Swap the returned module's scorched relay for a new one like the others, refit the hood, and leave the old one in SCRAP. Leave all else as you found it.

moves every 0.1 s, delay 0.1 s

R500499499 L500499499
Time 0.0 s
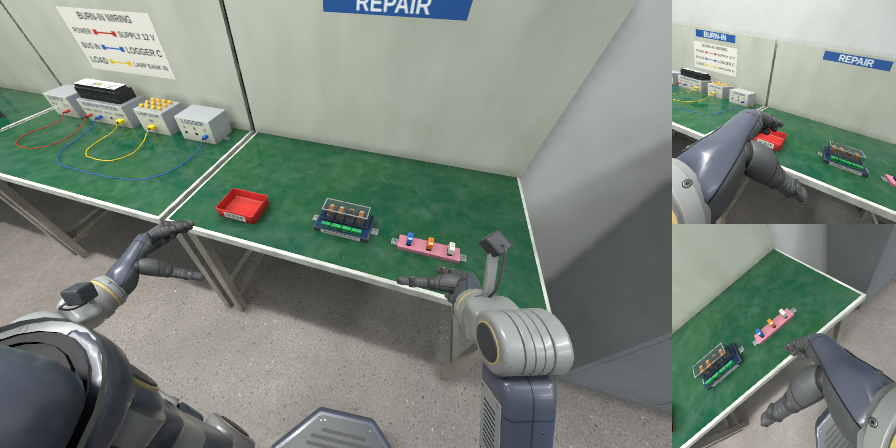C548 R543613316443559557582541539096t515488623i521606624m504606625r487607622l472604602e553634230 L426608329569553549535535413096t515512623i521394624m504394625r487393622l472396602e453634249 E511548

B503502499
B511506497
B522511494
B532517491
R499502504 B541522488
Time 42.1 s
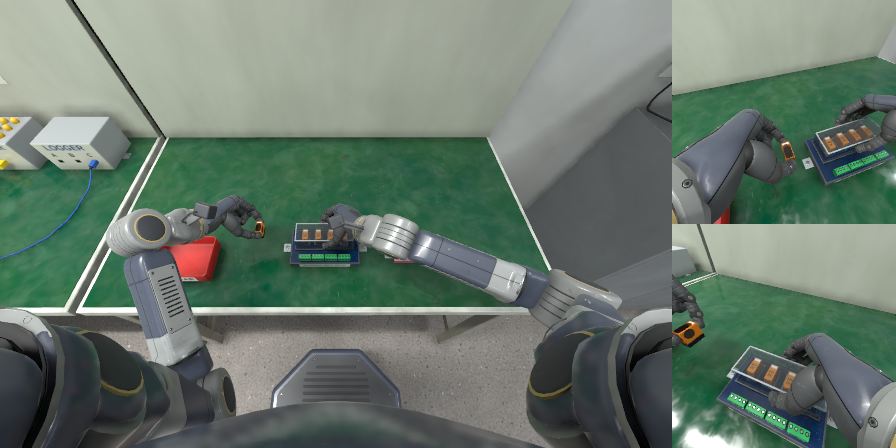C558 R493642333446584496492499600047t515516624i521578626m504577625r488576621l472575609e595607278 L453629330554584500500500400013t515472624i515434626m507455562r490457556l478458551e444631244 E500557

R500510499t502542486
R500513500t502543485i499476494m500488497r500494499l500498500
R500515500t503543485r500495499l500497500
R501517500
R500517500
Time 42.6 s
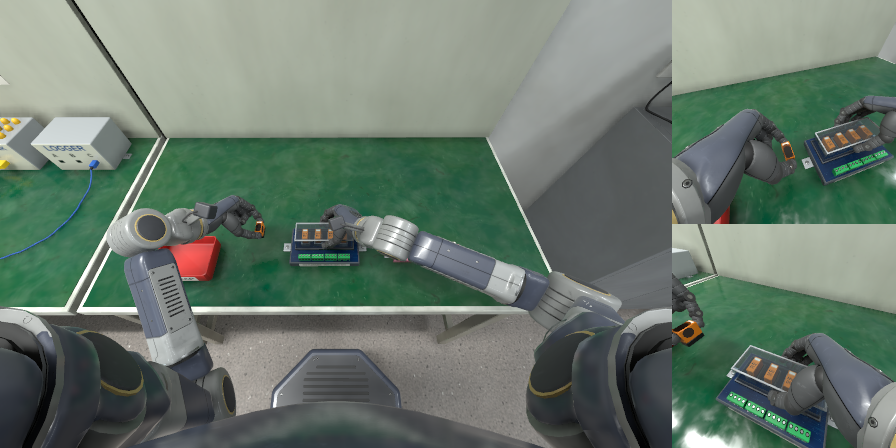C558 R492643334445584497491498600046t517517624i521577625m504577625r488575621l472574609e595607278 L453629330554584500500500400013t515472624i515434626m507455562r490457556l478458551e443631245 E500557

hold
hold
R500506499e498500502
R500497499e499497505
R499496499e499499503
R500496499
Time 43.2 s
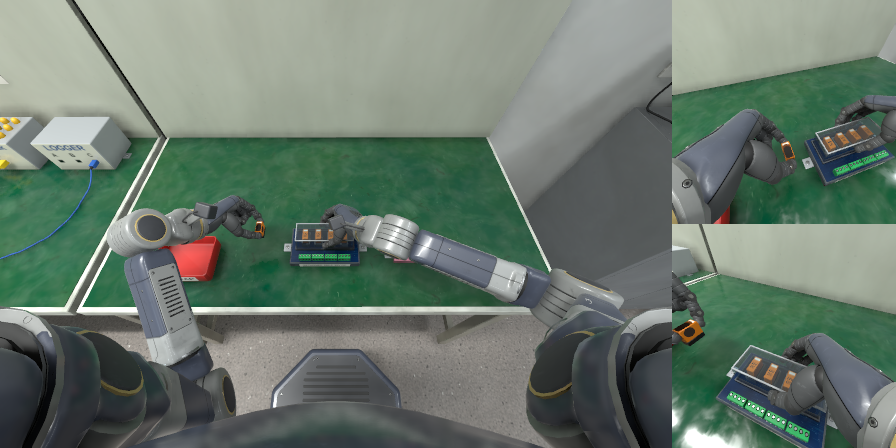C558 R493643333447584496491499600046t516517624i521578625m504577625r488576621l472574609e596606278 L453629330554584500500500400013t515472624i515434626m507455562r490457556l478458551e444631244 E500557

hold
hold
R501498499t504533491i500482497m500490498r500496500l501498500 L490499497500498500500
R501499499t501512498i500494499m500497499r500499500l500499500 L479499494500495500500
R501499499500501500500t500499500i500501500m500501500r500501500l500501500 L467499491500493500500
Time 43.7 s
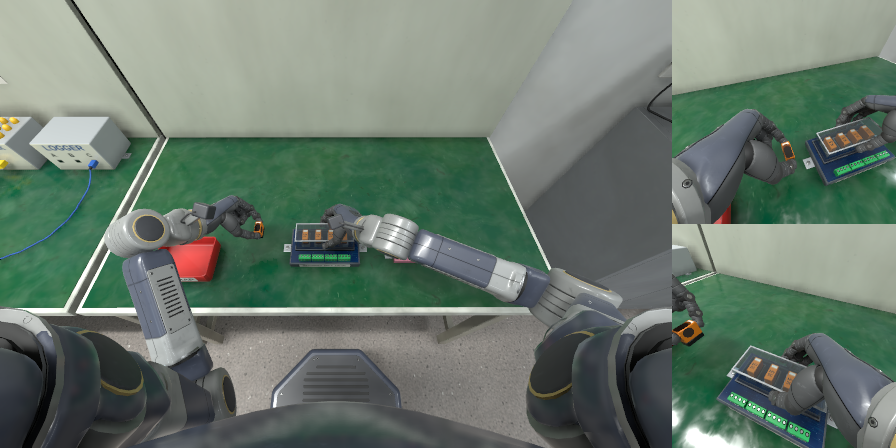C558 R493643332446584496491499600046t515516624i520578625m504577625r487576621l471574609e595606278 L452629329554584501501500400013t515472624i515434626m507455562r490457556l478458551e444631243 E500557

R500496499t500498500i500502500m500502500r500502500l500502500 L457499490500491501500
R500487499t500497500i500503500m500503500r500503500l500504500 L453499489500490501500
R502477499t500497500i500504500m500504500r500504500l500505500 L452500489500490501500
R508467497t500488499i500511500m500511500r500512500l500514499e509485509 L453502489499491502500
R517462495500501500500t500488500i500512500m500512500r500512500l501515498e516480504 L454505490499491502500
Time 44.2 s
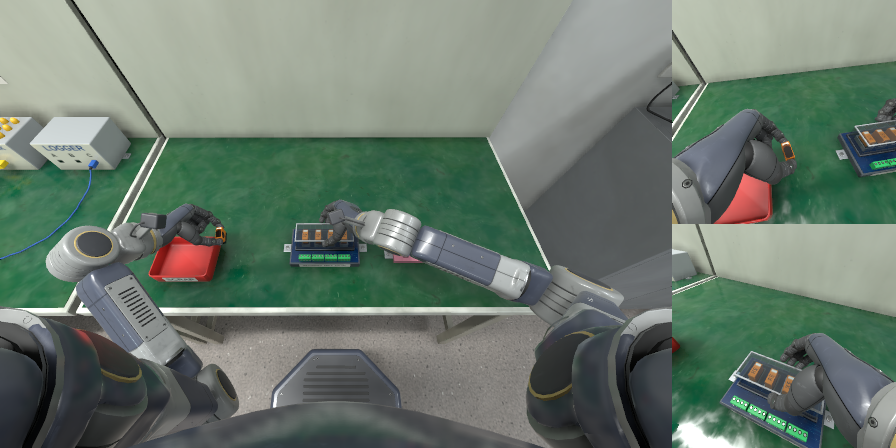C558 R493637333446584496492499600054t515512624i520582625m504581625r487580622l471578610e596605279 L429629325552585510518500402013t515472624i515434626m507455562r490457556l478458551e443631244 E500557

R532471491500502501500t500492500i500507500m500508500e527482486 L460511491500493501500
R544483488500502501500e535484467 L467515492500496501500
R549489487500502501500e537481457 L476514494500498501500
R550490487499502502500t500501500 L485512496
R550491487499502502500 L492508497500499500500
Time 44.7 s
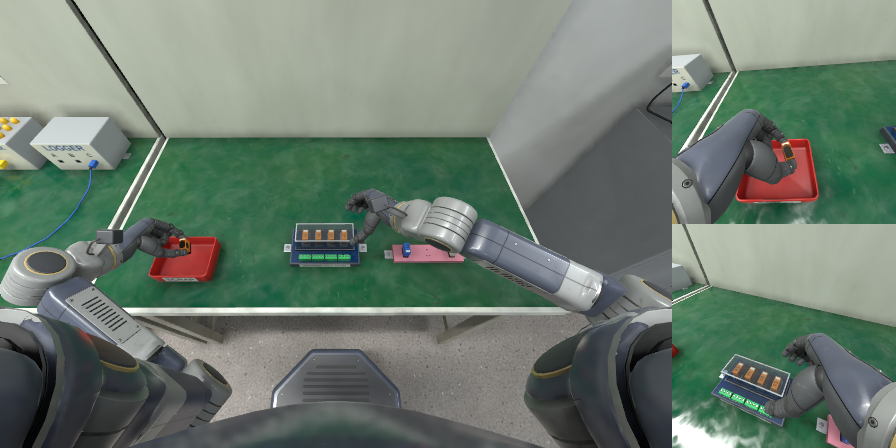C558 R512623328445584499496499600075t515502624i521592625m503592625r487591622l472593608e611595268 L408635321550586515529500404013t515472624i515434626m507455562r490457556l478458551e440631246 E500557

R547491488500502501500 L497503499
R538493490500502501500e518468462 L499501499
R527495493e512474473
R514498496499501500500e505487487
R504499499
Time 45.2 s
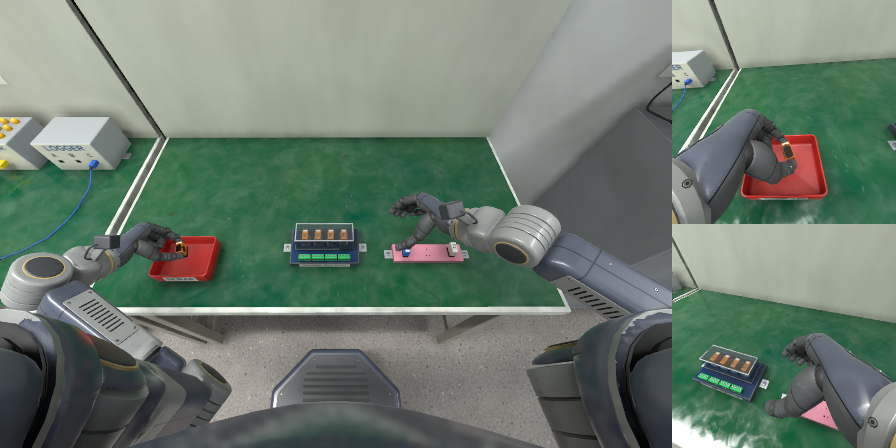C558 R534619323443582500499499600075t515502624i521592625m503592625r487591622l472593608e623580244 L406637321550585515530500404013t515472624i515434626m507455562r490457556l478458551e439631246 E500557

hold
hold
L501506499
L501513498
L501518498
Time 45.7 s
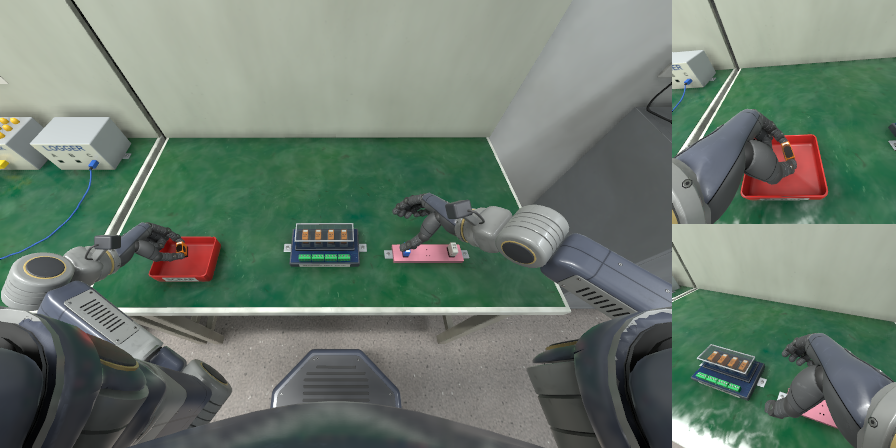C558 R535619323443582500500500600075t515502624i521592625m503592625r487591622l472593608e623579243 L406639321550586515530500405013t515472624i515434626m507455562r490457556l478458551e440631246 E500557

L501519498
L502517498
L501512498
L500507499
L500504499
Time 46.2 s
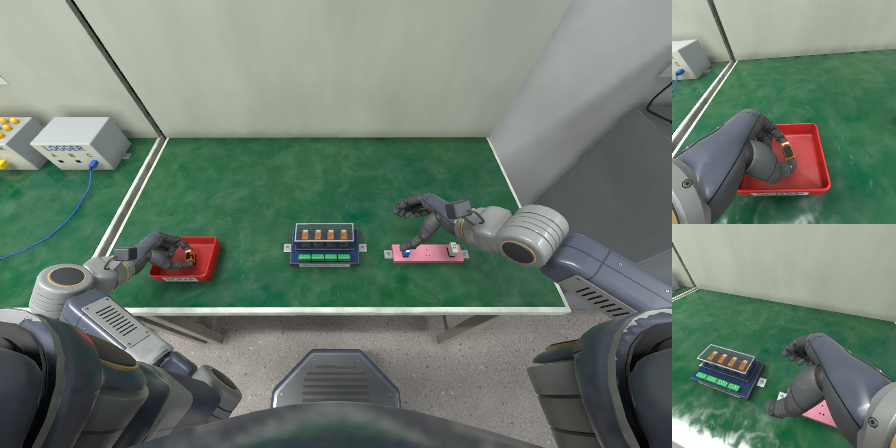C558 R535619323443582500500500600075t515502624i521592625m503592625r487591622l472593608e623579244 L407648320550585515530500404013t515472624i515434626m507455562r490457556l478458551e444631244 E500557

hold
hold
Lt501488497i501512497
L500501499t500496499i500504499
L500500499t500501500i500499500
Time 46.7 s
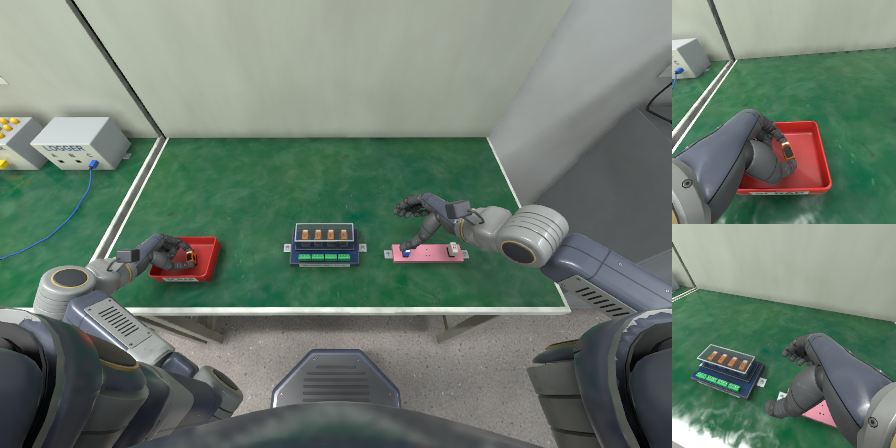C558 R535619323443582500500500600075t515502624i521592625m503592625r487591622l472593608e623579244 L407649320550586515530500404013t516472624i515433626m507455562r490457556l478458551e445631244 E500557

L499498499t500502500i500498500
L499490500t500503500i500497500
L500479500t500504500i500496500
L500467499t500511500i500489500m500501505r500502504l500501501
L501458496t500511500m500501506r500501503l501502505
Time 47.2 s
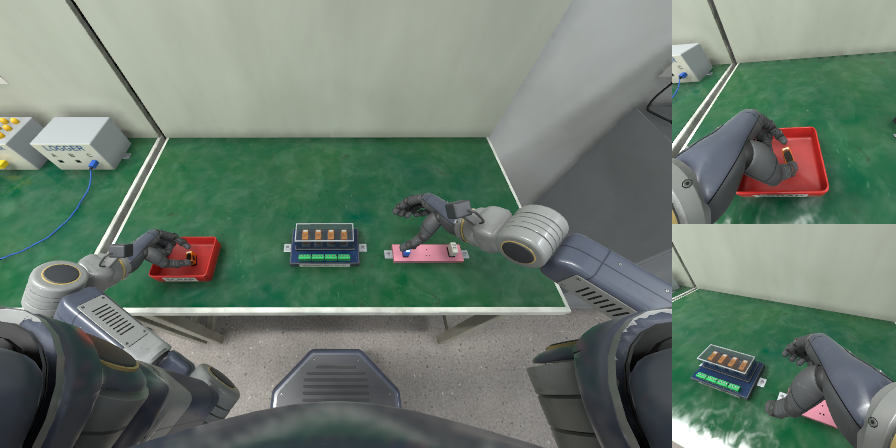C558 R535619323443582500500500600075t515502624i521592625m503592625r487591622l472593608e623579244 L407642320550586515530500404020t515477625i515429626m507455563r490457556l478458551e443631245 E500557

L507458488501500499500t500508500m500500507r500502507l500501504e487499502
L514462479501500498500m500500506r500500504l500501503
L520469472501500496500m500500505r500500504l500500502
L522475469501501495500r500500502
L518482474m500500502r500500502l501500502
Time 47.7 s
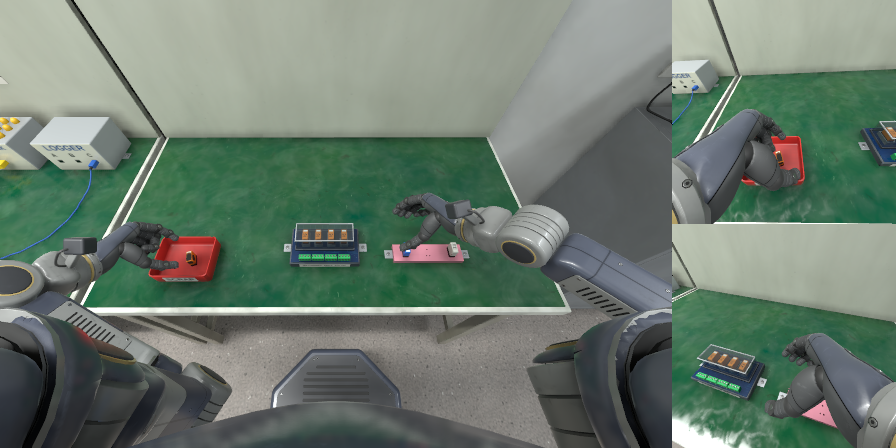C558 R535619323443582500500500600075t515502624i521592625m503592625r487591622l472593608e623579244 L414622310552584517530500405033t515487625i515420626m507456573r490459563l478460556e440631245 E500557

L513488482500500498500r500500502
L507495490500500498500l501500502
Lr500501501
hold
Ll500501501
